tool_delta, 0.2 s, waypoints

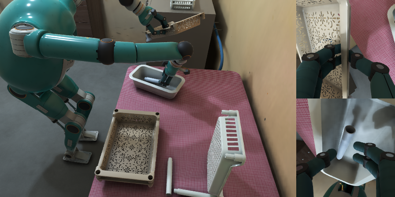R 73 660 850, -30 88 38, -20 33 -92, 29, tips 0 -25 145, 12 22 147, -12 20 146. L 76 493 1013, 73 68 2, -51 57 -64, 0, tips 0 6 144, 12 -8 146, -12 -7 146. Camera 1475, 0 68 73, 100 0 0

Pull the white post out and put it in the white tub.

R489488472504502498519t500493501i500510500m500511501 L516489489493510497500t500478488i500527483m500524486
